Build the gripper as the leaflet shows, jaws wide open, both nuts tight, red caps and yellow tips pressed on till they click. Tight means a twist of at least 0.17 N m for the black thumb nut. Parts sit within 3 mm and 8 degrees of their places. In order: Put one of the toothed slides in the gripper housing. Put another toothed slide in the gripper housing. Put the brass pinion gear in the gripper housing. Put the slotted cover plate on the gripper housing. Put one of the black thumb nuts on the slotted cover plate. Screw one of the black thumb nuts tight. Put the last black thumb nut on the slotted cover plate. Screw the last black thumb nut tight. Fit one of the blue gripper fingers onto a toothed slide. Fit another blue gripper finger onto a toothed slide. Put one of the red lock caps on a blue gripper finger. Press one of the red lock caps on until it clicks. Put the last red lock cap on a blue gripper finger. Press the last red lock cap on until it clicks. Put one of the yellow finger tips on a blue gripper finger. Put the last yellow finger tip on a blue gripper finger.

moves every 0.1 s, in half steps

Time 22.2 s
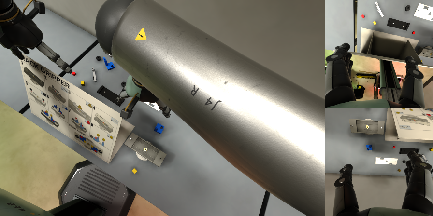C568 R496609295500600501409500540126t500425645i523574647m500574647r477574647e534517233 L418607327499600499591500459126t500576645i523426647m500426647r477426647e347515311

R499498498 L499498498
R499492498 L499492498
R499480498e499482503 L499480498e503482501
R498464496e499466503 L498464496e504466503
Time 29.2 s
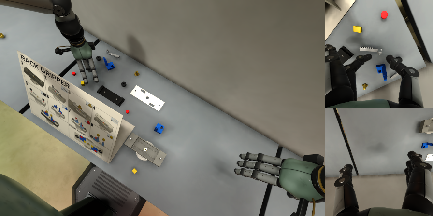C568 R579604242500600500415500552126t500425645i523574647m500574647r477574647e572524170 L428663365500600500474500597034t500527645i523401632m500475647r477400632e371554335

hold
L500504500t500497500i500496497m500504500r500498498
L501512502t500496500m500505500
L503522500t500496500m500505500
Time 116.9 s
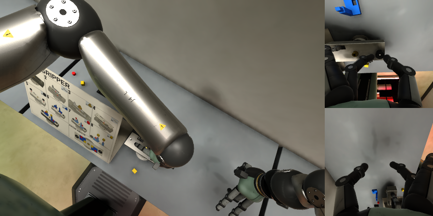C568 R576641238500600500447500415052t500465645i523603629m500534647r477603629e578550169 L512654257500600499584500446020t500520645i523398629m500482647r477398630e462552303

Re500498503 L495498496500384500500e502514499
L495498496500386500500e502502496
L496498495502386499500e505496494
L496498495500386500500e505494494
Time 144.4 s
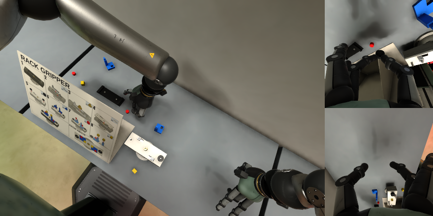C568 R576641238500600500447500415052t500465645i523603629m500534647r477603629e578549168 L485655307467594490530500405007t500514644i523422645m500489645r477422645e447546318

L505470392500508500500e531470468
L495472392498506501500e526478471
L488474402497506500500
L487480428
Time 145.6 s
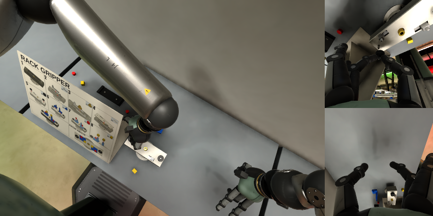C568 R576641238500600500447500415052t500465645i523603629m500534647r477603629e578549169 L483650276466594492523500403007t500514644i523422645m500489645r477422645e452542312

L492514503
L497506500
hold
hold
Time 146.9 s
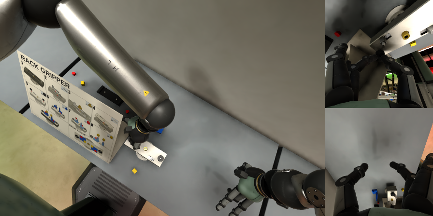C568 R576641238500600500447500415052t500465645i523603629m500534647r477603629e578549169 L483654276467594492522500403007t500514644i523422645m500489645r477422645e453544313

L497506500
L497508500
L497508500
L497498500r500501500
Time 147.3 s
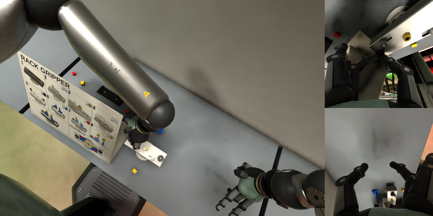C568 R576641238500600500447500415052t500465645i523603629m500534647r477603629e578549169 L483655276467594492523500403006t500513644i523422645m500489645r477422645e453545313

hold
hold
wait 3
L499498496501522502500t500493497m500513494
L500498493501548502500t500497499m500507497
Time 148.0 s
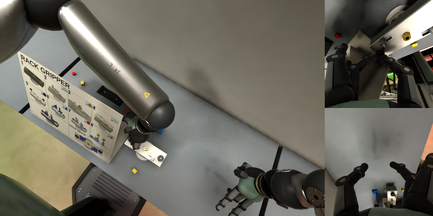C568 R576641238500600500447500415052t500465645i523603629m500534647r477603629e578549169 L483655276467594493521500402006t500514644i523422645m500489645r477423645e454545311

L500498493500570500500t500498499i500499499m500505498r500499500
L500498490500588500500t500497499m500507497
L499498488500596500500t500495498i500500499m500509496
L497500490500594500500t500494497m500511495e525480457
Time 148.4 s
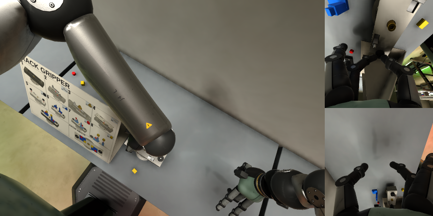C568 R576641238500600500447500415052t500465645i523603629m500534647r477603629e578549169 L483655275469594515457500410007t500513644i523422645m500489645r477422645e462538300

L496500491500578500500t500493497m500513494e513494478
L495498494500558500500t500492496m500515493r500501500e508498487
L496498495498532501500t500491496i500500501
hold
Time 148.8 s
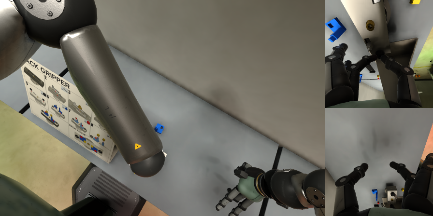C568 R576641238500600500447500415052t500465645i523603629m500534647r477603629e578549169 L483656275478594527423500436007t500513644i523422644m500489645r477422645e464537296

L498498497500502500500t500493497m500513494
Lt500492496i500501500m500514493
Lt500491496m500515493
L499494498t500495498i500494497m500510496r500493497
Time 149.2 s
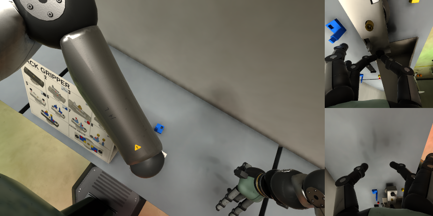C568 R576641238500600500447500415052t500465645i523603629m500534647r477603629e578549169 L483656275478594527421499438007t500514644i523423645m500489645r477422645e465537296

L499490498499494498500t500501500i500486492m500500499r500486492
L497490500499472498500t500506501i500478486m500494501r500480487
L498494504499448498500i500482488m500490503r500484489
L498500507499422498500i500488491m500492502
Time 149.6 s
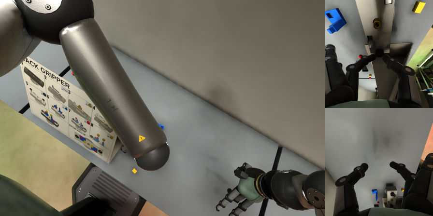C568 R576641238500600500447500415052t500465645i523603629m500534647r477603629e578549169 L483654275474594522435500424013t500517644i523403633m500486646r477404634e463538299

L496502508499404498500t500503501r500495496
L496504508500398500500r500496497
L495504506500400500500
L494506505499414498500
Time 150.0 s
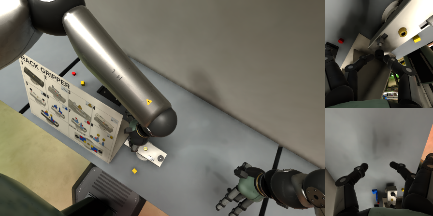C568 R576641238500600500447500415052t500465645i523603629m500534647r477603629e578549169 L483655276466594498505500400020t500519645i523398629m500482647r477398630e455546311

L492506503499434498500e470510530
L496504501500464500500e487494512
hold
L499500498500498500500
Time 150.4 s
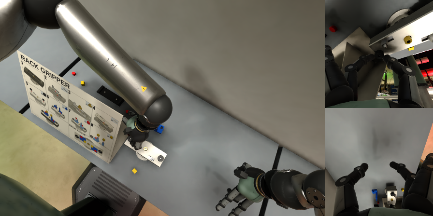C568 R576641238500600500447500415052t500465645i523603629m500534647r477603629e578549168 L483656276468594488535500406020t500520645i523398629m500482647r477398629e451547315

hold
hold
L496498501500504500500t500498500m500502500
L496498498502506499500t500499500m500505500
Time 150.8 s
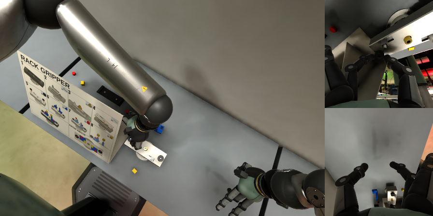C568 R576641238500600500447500415052t500465645i523603629m500534647r477603629e578549169 L483656276468594488534500406019t500520645i523398629m500483647r477398629e451547315

L498498497502512499500
L498498497500522500500m500502500
L498500497500536500500t500494498i500501501m500507497r500501501
L499500496500552500500t500493498i500505504m500508497r500505504
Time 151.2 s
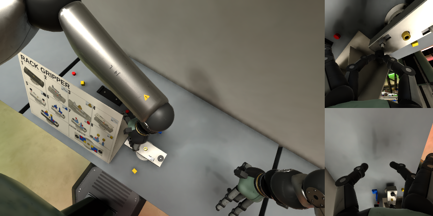C568 R576641238500600500447500415052t500465645i523603629m500534647r477603629e578549168 L483656276467594494518500402017t500519645i523398629m500484647r477398629e454545312

L498498494500572500500i500506505m500508497r500506505
L497500492500588500500i500506505r500506505
L496500491503596500500t500496499i500506505m500508498r500506505
L496500491503596500500t500496499i500507505m500508497r500507505e528486457
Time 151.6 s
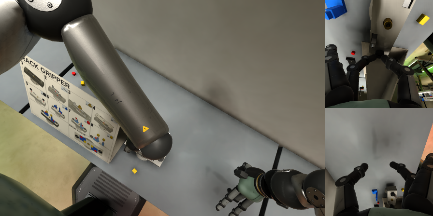C568 R576641238500600500447500415052t500465645i523603629m500534647r477603629e578549169 L483656275471594518450501414008t500514644i523406636m500488646r477406636e462538301

L494502492500580500500t500495498i500506504m500510496r500506504e515496477
L494502495498560501500m500511495r500505503e510494483
L495502496500532500500t500495498i500505503m500512495r500505503
L495502496500512500500t500494498i500505503m500513495r500505503
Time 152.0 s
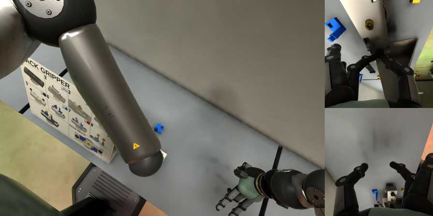C568 R576641238500600500447500415052t500465645i523603629m500534647r477603629e578549169 L483656275479594527422500438007t500513643i523412640m500488646r477412640e464537297

Li500505503m500514494r500505503
Lt500493497i500505503m500516493r500505503
L496500498t500492497
L496496498t500496498i500497498m500511495r500497498
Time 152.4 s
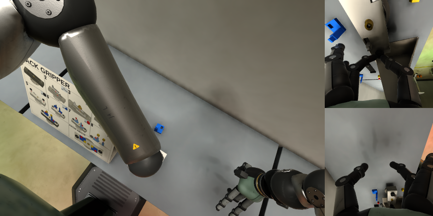C568 R576641238500600500447500415052t500465645i523603629m500534647r477603629e578549169 L483656275479594527422500438007t500513643i523417643m500488646r477417643e464537296

L496494498499494498500t500502500i500488492m500502499r500488492
L496492498499474498500t500506502i500483489m500495501r500482488
L497492500500448500500t500507502i500486490m500493501r500485489
L499498506500422500500i500491493r500491493
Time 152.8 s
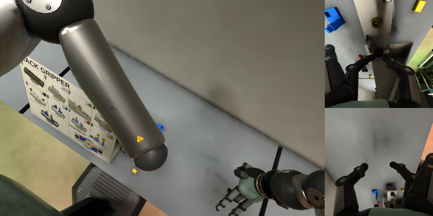C568 R576641238500600500447500415052t500465645i523603629m500534647r477603629e578549169 L483655275473594520441500419017t500518645i523400632m500483646r477400631e463538299

L499500508500404500500m500497500
L499502508499396498500r500497497
L496504508499396498500
L494506505497414500500r500499499
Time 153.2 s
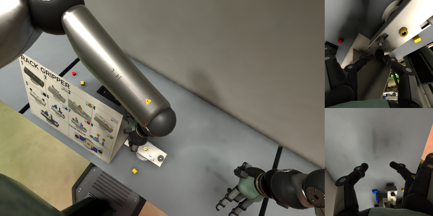C568 R576641238500600500447500415052t500465645i523603629m500534647r477603629e578549169 L483655276467594495514500401020t500520645i523398630m500482646r477399631e455546311

L494506502498436501500r500497498
L497504500500464500500
Lr500499499
hold
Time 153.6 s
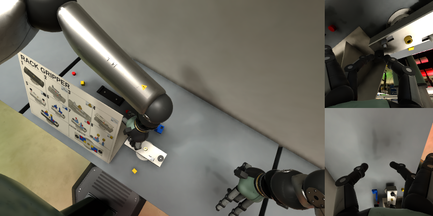C568 R576641238500600500447500415052t500465645i523603629m500534647r477603629e578549168 L483656276468594487536499407020t500520645i523398630m500482646r477397629e450550316

hold
L497498502500502500500t500499499m500501500
L496498501500506500500m500504500
L497498500502512499500t500499500
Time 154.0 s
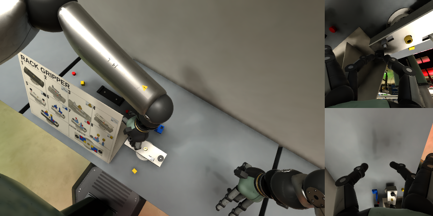C568 R576641238500600500447500415052t500465645i523603629m500534647r477603629e578549169 L483656276468594488533499406019t500520645i523398630m500483646r477398629e450550316

L499498498502522499500m500504500
L498500497500538500500t500497499m500503499
L496500495500554500500t500494498i500502502m500507497r500503503
L498498494500574500500i500504503r500505505
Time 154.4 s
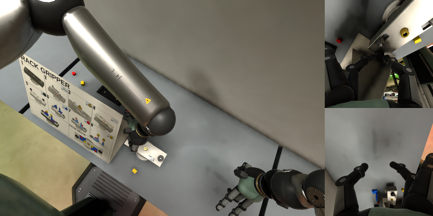C568 R576641238500600500447500415052t500465645i523603629m500534647r477603629e578549169 L483656276466594500500499400015t500519644i523399630m500486646r477399630e455547311

L498498494501590502500t500494498i500505504m500507498
L497500492503598500500i500504503
L496500491500596500500t500496499i500506504m500506498r500503502
L494502492500582500500t500496499i500506505m500507498r500504503
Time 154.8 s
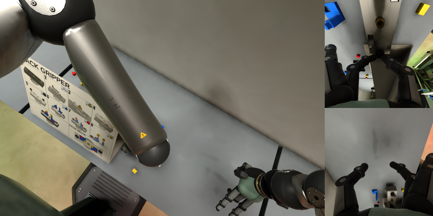C568 R576641238500600500447500415052t500465645i523603629m500534647r477603629e578549169 L483656275474594522435500424009t500514643i523405635m500488645r477404635e463539300

L494502495500562500500t500496499i500507505m500509497r500505503
L495502496500534500500t500496499m500510496r500506504
Lt500496499i500502501m500511496r500506504
Lt500495498i500503502m500512495r500507504
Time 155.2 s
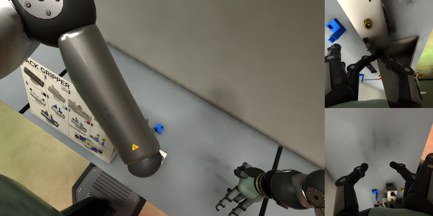C568 R576641238500600500447500415052t500465645i523603629m500534647r477603629e578549169 L483656275479594528420500440008t500513643i523411639m500488645r477411639e464536296

Lt500494498i500504502m500513494r500506504
Lm500514494
L496498498t500497499i500498499m500509496r500498499
L496494498499496498500t500502501i500489493m500501500r500489492
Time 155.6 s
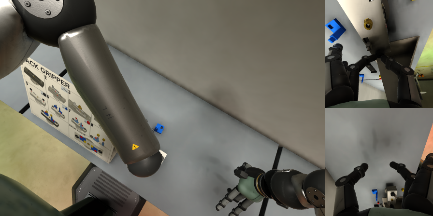C568 R576641238500600500447500415052t500465645i523603629m500534647r477603629e578549169 L483656275479594527420500439008t500513643i523412640m500488645r477413641e464536296

L496492498499474498500t500506502i500486490m500495501r500487491
L497492500500446500500t500507502m500493501r500487491
L500498503500420500500t500505501i500492494m500494501r500491493
L499500506499402498500
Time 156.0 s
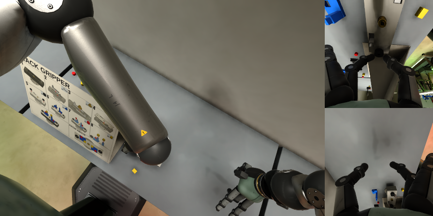C568 R576641238500600500447500415052t500465645i523603629m500534647r477603629e578549169 L483655275469594515456500410019t500519645i523398630m500482646r477399631e462539301

L498502507497394500500m500499500
L496504508497398500500r500498498
L496506505500414500500
L495506504500432500500i500498498
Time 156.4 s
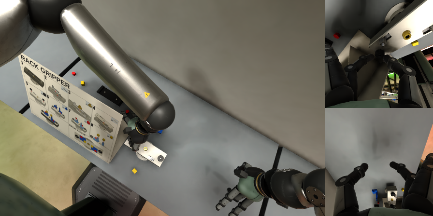C568 R576641238500600500447500415052t500465645i523603629m500534647r477603629e578549169 L482656276467594491525499403020t500520645i523399631m500481646r477399631e453548313

L497502500500462500500
hold
hold
L497500500
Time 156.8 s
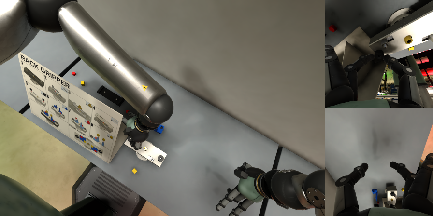C568 R576641238500600500447500415052t500465645i523603629m500534647r477603629e578549168 L483656276468594487535500406021t500520645i523399631m500481646r477399631e450550316

Lt500498500i500498498m500501500r500498498
L496500501500502500500t500495500m500504500
L497498500500506500500t500500501
L497498500502514499500t500501500i500498498m500505500
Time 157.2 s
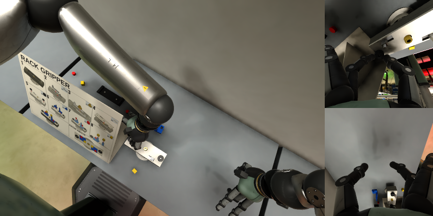C568 R576641238500600500447500415052t500465645i523603629m500534647r477603629e578549169 L483656276467594489532499405018t500520646i523399631m500484647r477400631e450550316

L497500500502522499500t500496498m500504498r500498498
L498500497500536500500t500492497i500501500m500507497r500501500
L499500496500552500500i500501501m500506497r500501501
L498500494500572500500i500501501r500501501
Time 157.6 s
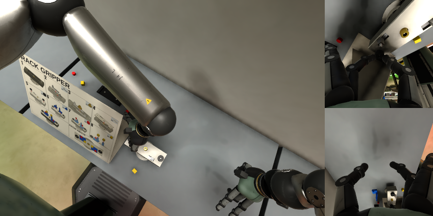C568 R576641238500600500447500415052t500465645i523603629m500534647r477603629e578549169 L483656276466594497507500400014t500518644i523402634m500486645r477403634e455547311

L498500494500590500500i500501500m500506498
L497500492500598500500t500495499i500501501m500507498r500501501
L497500492502598499500i500502502m500507498r500502502
L495502494502582499500t500496499i500505504m500508497r500503502
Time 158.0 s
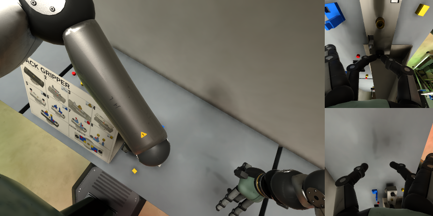C568 R576641238500600500447500415052t500465645i523603629m500534647r477603629e578549169 L483656275472594520441500419007t500513643i523403634m500488645r477403634e462539300

L494502495500562500500t500496499i500503503m500509497r500503502
L495502496500534500500t500495498i500502502m500510496r500503502
L496502498500512500500i500502501m500512495r500506504
Lt500494498i500502501m500513495r500507504
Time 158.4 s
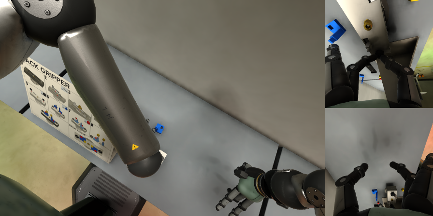C568 R576641238500600500447500415052t500465645i523603629m500534647r477603629e578549169 L483656275479594527420500440007t500513643i523408638m500488645r477409638e464536296

Lt500493497i500503502m500514494r500506504
Li500504503r500505503
L496498498t500496498i500499500m500510496r500498499
L496494498500494500500t500502500i500492494m500501499r500490493
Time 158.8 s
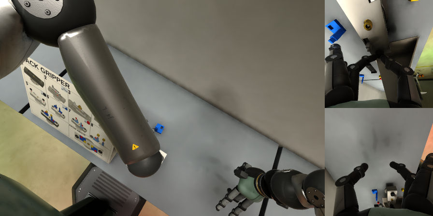C568 R576641238500600500447500415052t500465645i523603629m500534647r477603629e578549169 L483656275479594527420500440007t500513643i523409639m500488645r477412640e464536296

L497492500500474500500t500507501i500489492m500495501r500487491
L498494501500448500500t500508502m500493501r500488491
L499498506499420498500t500506502i500493494r500492493
L498500507499402498500t500503501m500497501r500496496
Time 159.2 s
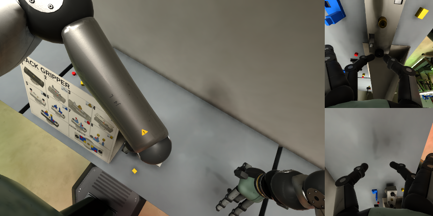C568 R576641238500600500447500415052t500465645i523603629m500534647r477603629e578549169 L483655275471594518447500415019t500519645i523400631m500483646r477399631e462539301

L498500507500394500500
L498504507500396500500
L496506505500414500500
L495506504500434500500
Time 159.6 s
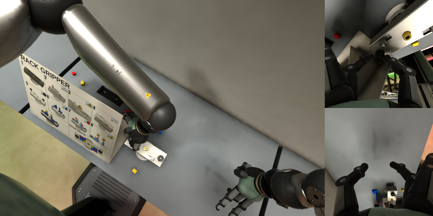C568 R576641238500600500447500415052t500465645i523603629m500534647r477603629e578549169 L483656276466594493519500402021t500520645i523397629m500481647r477398629e453548313

L496504501499462498500
hold
L497500500
Lt500499500
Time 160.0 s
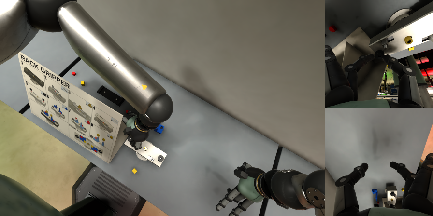C568 R576641238500600500447500415052t500465645i523603629m500534647r477603629e578549168 L483656276468594487535499406021t500520645i523397629m500481647r477398629e450550316

Lt500500501m500502500
L497498500502502499500t500501500m500505500
L497498500502506499500t500500499m500505500
L496500498500512500500m500505500
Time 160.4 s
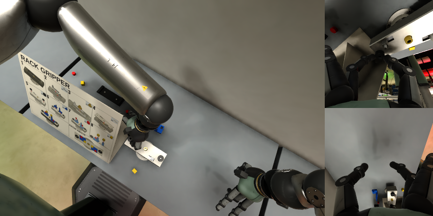C568 R576641238500600500447500415052t500465645i523603629m500534647r477603629e578549169 L483656276468594489532500405019t500521645i523397629m500484647r477398629e450549316

L498500497501522502500t500495499m500504498r500501501
L499500496501536502500t500493498i500502502m500508496r500503503
L499500496500552500500i500504503r500504504
L498500494500572500500t500495499i500504504r500506505
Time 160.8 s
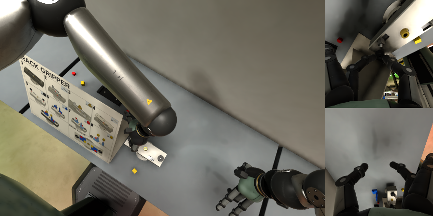C568 R576641238500600500447500415052t500465645i523603629m500534647r477603629e578549169 L483656276466594500500500400013t500518644i523401632m500487645r477400632e455547311

L497500492500590500500i500503503m500505498
L498500491500598500500t500496499i500505504m500506498r500504503
L497500492501598502500t500496499i500503503m500507498r500505503
L495500494501584502500t500495498i500502502m500508497r500506504
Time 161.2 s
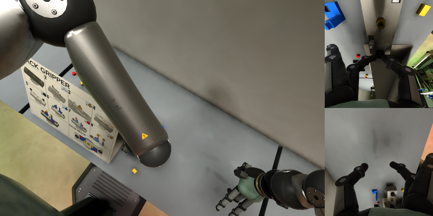C568 R576641238500600500447500415052t500465645i523603629m500534647r477603629e578549169 L483656275473594523436500423009t500515643i523405636m500488645r477407636e463540299

L495502494500564500500i500501500m500509497r500506504
L495502496500534500500t500495498m500510496r500506504
Li500502501m500512495r500506504
Lt500494498m500513495r500506503
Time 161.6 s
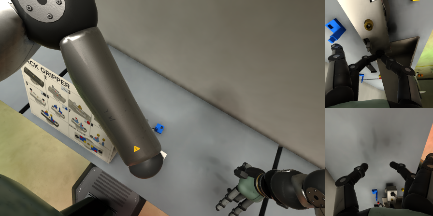C568 R576641238500600500447500415052t500465645i523603629m500534647r477603629e578549169 L483656275478594528421500439008t500514643i523411640m500489645r477414641e465537295

Lt500493498i500498499m500514494r500505503
L496500498i500496497
L496498498499500498500t500496499m500509496r500496498
L496494498499496498500t500501501i500489491m500500499r500487492
L497492500500474500500t500505501i500489492m500494501r500483488
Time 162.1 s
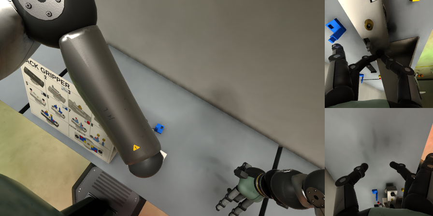C568 R576641238500600500447500415052t500465645i523603629m500534647r477603629e578549169 L483656275479594527421500438008t500514643i523411640m500488645r477412640e464536296

L497494500498448501500t500506502m500493502r500485489
L500498503497422500500
L498500507499402498500t500503501i500496497m500497501
L496502508499396498500i500496496
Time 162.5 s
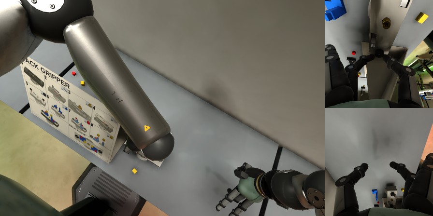C568 R576641238500600500447500415052t500465645i523603629m500534647r477603629e578549169 L483655275468594512465499406019t500519645i523401633m500482647r477398630e460541303

L496502508499396498500i500496496
L496504505500414500500
L494506502500434500500
L496504498500464500500
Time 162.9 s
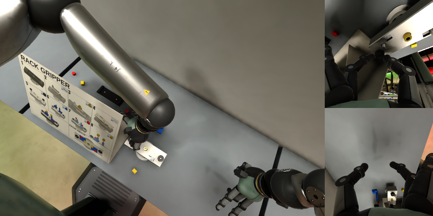C568 R576641238500600500447500415052t500465645i523603629m500534647r477603629e578549169 L483656276467594489529499404020t500520645i523398629m500482647r477398629e451549315

L497502500500488500500
hold
hold
L497498500502504499500m500502500
